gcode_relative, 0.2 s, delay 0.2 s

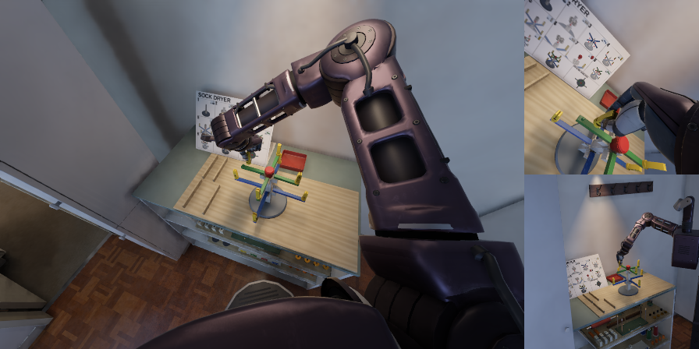R 529 -48 279, -2 -3 -100, 83 -56 0, 1, tips 13 29 104, 14 48 106, 6 37 53, -8 36 47, -18 35 43. Base. Camera 125 -15 713, 59 -12 -80, -20 -98 0

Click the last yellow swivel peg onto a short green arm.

G91 G1 X0.9 Y3.2 Z-1.9 A0.0 B0.0 C0.0 S0.0
